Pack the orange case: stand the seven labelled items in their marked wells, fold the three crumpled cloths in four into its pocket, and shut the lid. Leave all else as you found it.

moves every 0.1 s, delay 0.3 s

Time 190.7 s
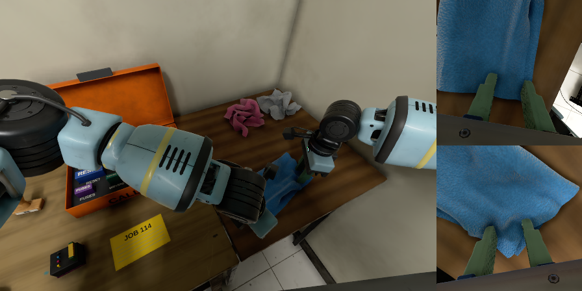C549 R561625328491600501513500599032e626555279 L525624297528594521560500420032e440545294 E494549

R499489503499508499500 L473478502499506502500e472480496
R498494504499510499500 L467483503499507503500e468484494
R499497504499512499500 L466485502499508503500
R499496505500513499500 L466483502499509502500
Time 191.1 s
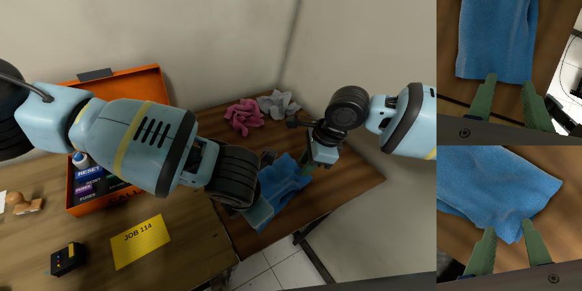C549 R561617329492600502521500598032e626552280 L520612298527594519556500417032e434537293 E494549

R499499503499513498500 L465486501498509503500
R498496504499512499500 L466485502499509503500
R498496504499512499500 L466485502499509503500
R499497504499513499500 L465485502498509503500
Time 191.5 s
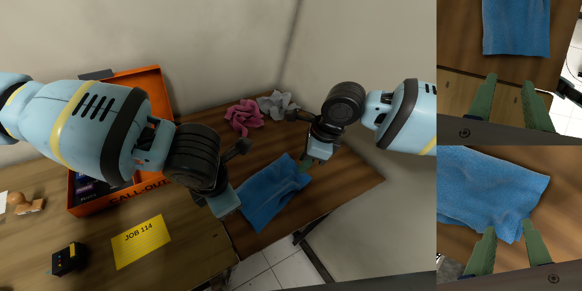C549 R561616331494600502538501592032e625552281 L505606299526596514545501411032e419532290 E494549

R499497504499513498500e498500503 L465484503498508503500e471490484
R499497504499512498500e496498505 L466485502499508503500e473490483
R499497503500512499500e497496504 L466485501499509503500
R499496504500512499500 L466484502499509503500
